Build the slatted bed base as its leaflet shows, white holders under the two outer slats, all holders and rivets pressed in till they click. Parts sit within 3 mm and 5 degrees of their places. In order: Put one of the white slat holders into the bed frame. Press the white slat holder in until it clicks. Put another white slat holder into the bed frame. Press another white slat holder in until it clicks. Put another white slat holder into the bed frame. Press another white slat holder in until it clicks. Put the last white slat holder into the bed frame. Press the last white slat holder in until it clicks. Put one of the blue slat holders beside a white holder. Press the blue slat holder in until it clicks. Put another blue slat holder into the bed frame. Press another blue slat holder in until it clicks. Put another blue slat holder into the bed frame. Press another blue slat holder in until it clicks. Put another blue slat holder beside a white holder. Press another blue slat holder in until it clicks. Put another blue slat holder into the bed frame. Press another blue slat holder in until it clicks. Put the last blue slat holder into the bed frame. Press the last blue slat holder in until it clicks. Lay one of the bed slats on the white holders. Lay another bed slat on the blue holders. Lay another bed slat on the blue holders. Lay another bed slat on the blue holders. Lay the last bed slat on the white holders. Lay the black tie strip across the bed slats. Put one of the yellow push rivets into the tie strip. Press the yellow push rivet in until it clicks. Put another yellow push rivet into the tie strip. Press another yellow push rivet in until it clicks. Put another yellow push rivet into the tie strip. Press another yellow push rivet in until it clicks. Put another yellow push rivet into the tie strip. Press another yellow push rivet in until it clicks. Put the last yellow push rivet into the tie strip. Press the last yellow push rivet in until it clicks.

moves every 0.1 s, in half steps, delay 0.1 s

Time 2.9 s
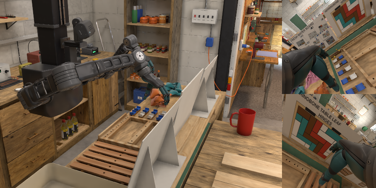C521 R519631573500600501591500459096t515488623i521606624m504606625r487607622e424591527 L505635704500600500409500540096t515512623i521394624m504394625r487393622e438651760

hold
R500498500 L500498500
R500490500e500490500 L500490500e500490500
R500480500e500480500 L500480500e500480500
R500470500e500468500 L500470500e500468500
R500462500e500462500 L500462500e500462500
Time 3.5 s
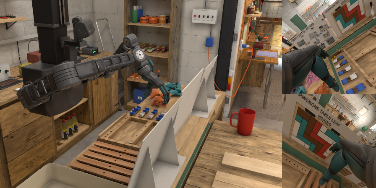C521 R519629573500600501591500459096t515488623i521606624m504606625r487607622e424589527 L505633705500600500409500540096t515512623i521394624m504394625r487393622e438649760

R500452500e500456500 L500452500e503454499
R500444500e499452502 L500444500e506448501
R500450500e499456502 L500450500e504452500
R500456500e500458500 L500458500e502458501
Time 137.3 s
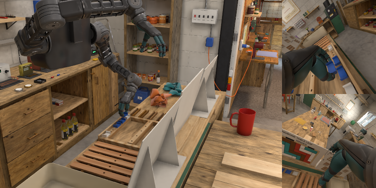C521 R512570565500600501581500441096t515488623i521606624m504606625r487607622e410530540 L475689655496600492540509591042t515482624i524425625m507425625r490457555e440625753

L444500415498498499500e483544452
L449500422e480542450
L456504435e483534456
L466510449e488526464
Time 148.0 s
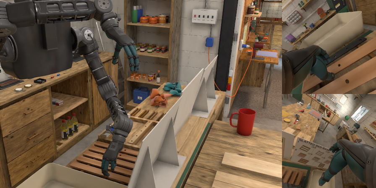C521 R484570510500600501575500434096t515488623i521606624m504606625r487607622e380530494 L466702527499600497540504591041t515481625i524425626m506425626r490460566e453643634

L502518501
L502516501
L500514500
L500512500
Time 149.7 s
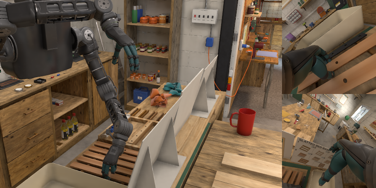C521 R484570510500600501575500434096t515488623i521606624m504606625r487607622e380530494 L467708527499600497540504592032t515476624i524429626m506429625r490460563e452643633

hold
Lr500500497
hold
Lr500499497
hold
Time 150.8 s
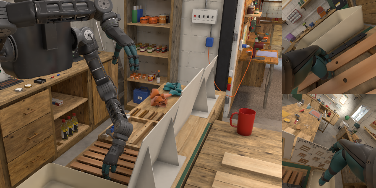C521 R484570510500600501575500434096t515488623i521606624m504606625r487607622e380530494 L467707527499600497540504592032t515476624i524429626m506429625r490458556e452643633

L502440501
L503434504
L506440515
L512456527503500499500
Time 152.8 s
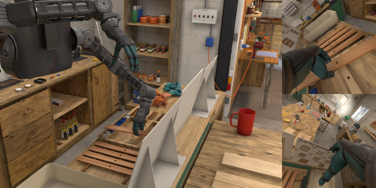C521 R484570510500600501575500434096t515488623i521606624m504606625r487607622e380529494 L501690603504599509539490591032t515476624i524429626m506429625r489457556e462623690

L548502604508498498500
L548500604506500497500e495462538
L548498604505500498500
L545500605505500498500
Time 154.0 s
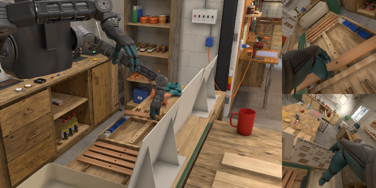C521 R484570510500600501575500434096t515488623i521606624m504606625r487607622e380530494 L526692656508598519538480590032t515476624i524429626m506429625r489457556e461607705

L500516500
L500506500
hold
hold
hold
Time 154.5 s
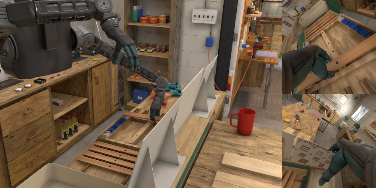C521 R484570510500600501575500434096t515488623i521606624m504606625r487607622e380530494 L526695657508598519538479590032t516476624i524429626m506429625r489457556e461608704

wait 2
L499506497502502501500
L499512497504502502500
L499514497502502501500
L497514501
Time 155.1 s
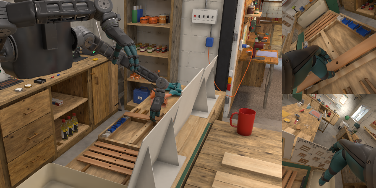C521 R484570510500600501575500434096t515488623i521606624m504606625r487607622e380530494 L526696656508598520539479590032t516476625i524429626m506429625r489457556e462609703

L495512502
L495508502502500501500t502466487
L496506500501500503500
L497506496503500504500
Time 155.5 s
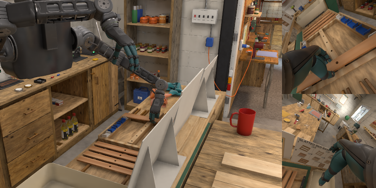C521 R484570510500600501575500434096t515488623i521606624m504606625r487607622e380530494 L525699656508598521539478589032t516476624i524430626m506429625r489457556e461610703

L497504494
L499502490
L498500492
L499500493497500501500
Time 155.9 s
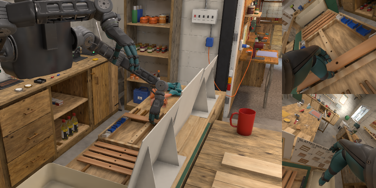C521 R484570510500600501575500434096t515488623i521606624m504606625r487607622e380530494 L524700655506597522540478589032t515476624i524430626m506429625r489457556e462611701

L501502498491500504500
L502504501482500508500
L502506505475500512500
L502508505475500512500
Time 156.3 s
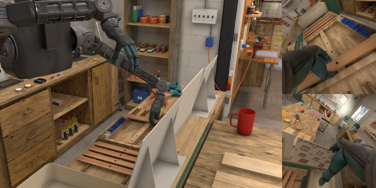C521 R484570510500600501575500434096t515488623i521606624m504606625r487607622e380530494 L524700655503599516540484590032t515477624i524430625m506430625r489457556e462613700

L501506503484500507500
hold
hold
L501492498
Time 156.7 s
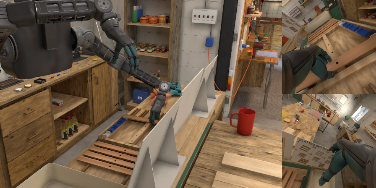C521 R484570510500600501575500434096t515488623i521606624m504606625r487607622e380530494 L524701655498600504541497591032t515477624i524430625m506430625r489457556e462616698

L501482498
L501478498
L500480500
L500484500504500497500
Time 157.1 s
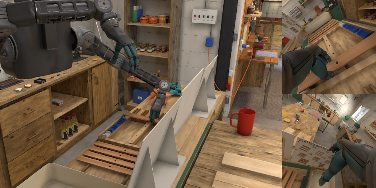C521 R484570510500600501575500434096t515488623i521606624m504606625r487607622e380530494 L524698655498600504541497591032t515477624i524430625m506430625r489457556e462614699

L502488501507500495500
L502492501513500493500
L502494501516500493500
L504496502516500491500
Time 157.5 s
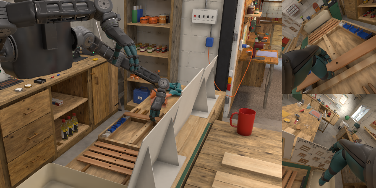C521 R484570510500600501575500434096t515488623i521606624m504606625r487607622e380530494 L525696655501600509540491591032t515477624i524430625m506430625r489457556e461612701

L504496502514500492500
L502496501510500494500
L500498500506500497500e506486506
hold
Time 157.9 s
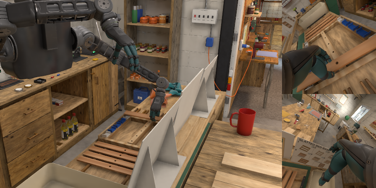C521 R484570510500600501575500434096t515488623i521606624m504606625r487607622e380530494 L525695656507598519539480590032t515477624i524430625m506430625r489457556e462609703

hold
L500498500500500500500
hold
hold
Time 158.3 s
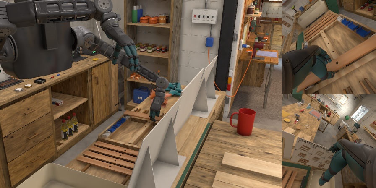C521 R484570510500600501575500434096t515488623i521606624m504606625r487607622e380530494 L525695656507598520539478589032t515477624i524430625m506430625r489457556e462607704

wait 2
L500506500499498497500
L500512500499496497500t504465487
L497516501
L498516499
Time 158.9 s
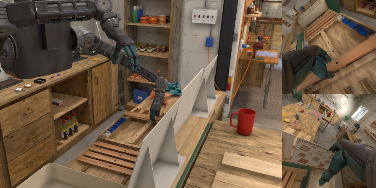C521 R484570510500600501575500434096t515488623i521606624m504606625r487607622e380530494 L525696656508598520538478590032t515477624i524430625m506430625r489457556e462608704

L497512501
L495508502502500501500
L495506502501500503500
L496506498501500503500
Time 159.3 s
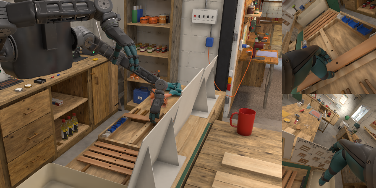C521 R484570510500600501575500434096t515488623i521606624m504606625r487607622e380530494 L525699656508598520537478590032t515477624i524430625m506430625r489457556e461609703

L497504494501500503500
L497502489
L499500490
L500500496499500502500
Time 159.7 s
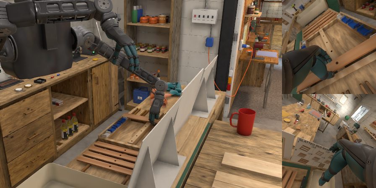C521 R484570510500600501575500434096t515488623i521606624m504606625r487607622e380530494 L524700655506598521538478590032t515477624i524430625m506430625r489457556e462610702

L501502498491500504500
L502504501482500508500
L502506505476500510500
L502508505476500510500
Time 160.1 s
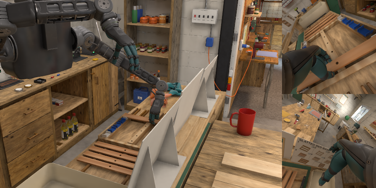C521 R484570510500600501575500434096t515488623i521606624m504606625r487607622e380530494 L524700655504599515539485591032t515477625i524431625m506430625r489457556e461612701

L501506503484498507500
hold
hold
L501492498
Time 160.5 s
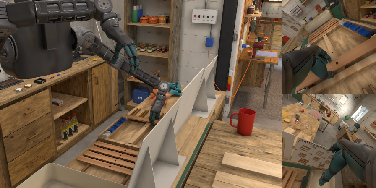C521 R484570510500600501575500434096t515488623i521606624m504606625r487607622e380530494 L524701655498600504539497592032t515477625i524431625m506430625r489457556e461615699

L501482498
L500478500
L500480500
L502484501504500497500
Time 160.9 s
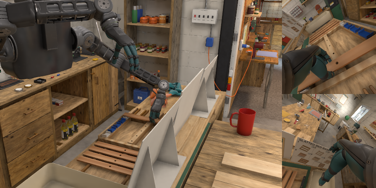C521 R484570510500600501575500434096t515488623i521606624m504606625r487607622e380530494 L524698655498600504539497592032t515477624i524430625m506430625r489457556e461614700

L502488501507500495500
L502492501513500493500t505465487
L502494501516500493500
L504494502516500493500
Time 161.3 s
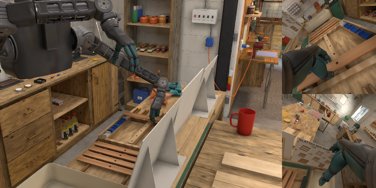C521 R484570510500600501575500434096t515488623i521606624m504606625r487607622e380530494 L525696656501600509538491592032t515477625i524430625m506430625r489457556e461611702

L502496501514500492500
L502498501511500492500
L500498500507500495500
hold
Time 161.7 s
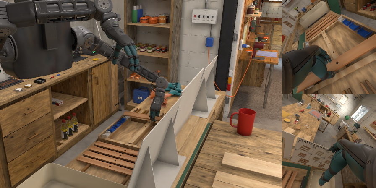C521 R484570510500600501575500434096t515488623i521606624m504606625r487607622e380530494 L525695656507598519537480591032t516477625i524430625m506430625r489457556e461608704

hold
hold
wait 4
L500506500502502501500
L501512498502504501500
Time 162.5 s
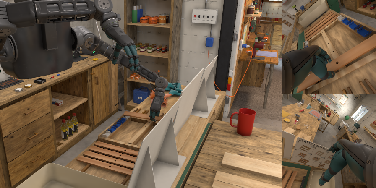C521 R484570510500600501575500434096t515488623i521606624m504606625r487607622e380530494 L525695656508598520537478590032t516477625i524430625m506430625r489457556e461608704

L501516498
L498514499
L496512503
L495508502502500501500
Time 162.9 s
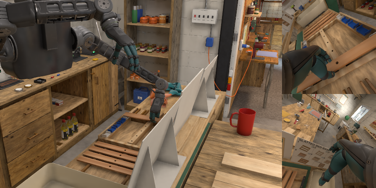C521 R484570510500600501575500434096t515488623i521606624m504606625r487607622e380530494 L525698656508598521539478589032t516477625i524430625m506430625r489457556e462609703

L496506500
L497504496501500503500m500515495
L497504494501500503500
L496502491
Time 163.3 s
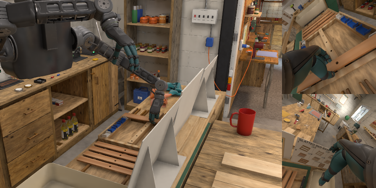C521 R484570510500600501575500434096t515488623i521606624m504606625r487607622e380530494 L524699656507597521539477589032t516477625i524430625m506430625r489457556e462610702

L498502492
L500500496499500502500
L501502498491500504500
L502504501482500508500
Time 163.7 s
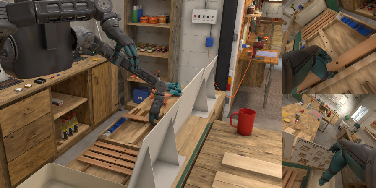C521 R484570510500600501575500434096t515488623i521606624m504606625r487607622e380530494 L524700655506597522539478589032t516477625i524430625m507430625r489457556e462611702

L503506504476500510500
L503508504476500510500
L501506503484500507500
hold
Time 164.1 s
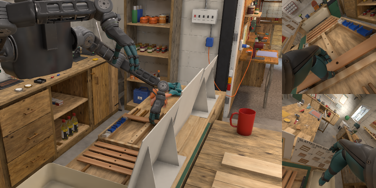C521 R484570510500600501575500434096t515488623i521606624m504606625r487607622e380530494 L524701655500600507540493591032t516477625i524430625m507430625r489457556e461615699

hold
L500502500495500502500
L501504503491500504500
L501506503493500505500
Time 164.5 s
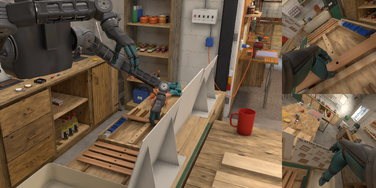C521 R484570510500600501575500434096t515488623i521606624m504606625r487607622e380530494 L524701655498600503541498591032t516477625i524430625m507430625r489457556e462616698

Lt502473491i498514496m499511496
Lt500490498i499505499m500504499
L500500500t500501500i500499500m500499500
Lt500503500i500497500m500497500
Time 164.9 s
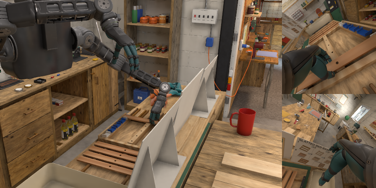C521 R484570510500600501575500434096t515488623i521606624m504606625r487607622e380530494 L524702655496600500541502591033t516478625i524430625m507430625r489457556e462617696

Lt500504500i500495500m500495500
Lt500506500i500493500m500493500r500502504
Lt500504500i500496500m500496500r501501505
Lt500501500i500499500m500499500r501501505
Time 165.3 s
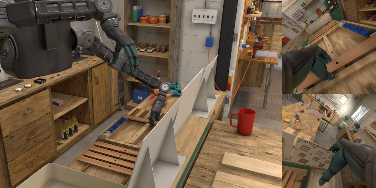C521 R484570510500600501575500434096t515488623i521606624m504606625r487607622e380530494 L524702655496600500541501591043t516482625i524425625m507424626r489458556e462617696

Lr500501506
Lr500501505
L500496500r500501504
L500480500
